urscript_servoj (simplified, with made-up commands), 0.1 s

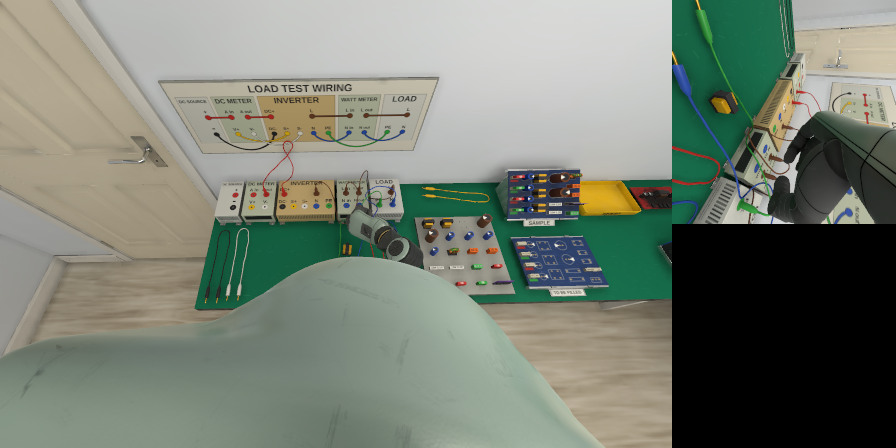R joints 16 -11 117 48 -71 -126, 542 27 147, 80 -7 -60, 3 100 -7, 11, tips 22 35 129, 23 78 131, 8 53 90, -14 48 80. Torso joints 741. Base. Head 15 61. Camera 92 17 903, 46 12 -88, 26 -97 0
servoj([0.2726, -0.1908, 2.0459, 0.8378, -1.2455, -2.1904])
rq_move(231)
set_thumb([0.022, 0.035, 0.129])
set_index([0.023, 0.078, 0.131])
set_middle([0.008, 0.053, 0.090])
set_ring([-0.014, 0.048, 0.080])
set_torso([0.741])
set_base([0.000, 0.000, 0.0000])
set_head([0.2631, 1.0722])

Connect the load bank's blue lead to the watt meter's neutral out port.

servoj([0.3067, -0.1883, 2.0782, 0.8340, -1.4397, -2.1704])
set_thumb([0.022, 0.034, 0.128])
set_index([0.023, 0.077, 0.130])
set_middle([0.007, 0.053, 0.089])
set_base([0.000, 0.000, 0.0001])
set_head([0.2653, 1.0722])
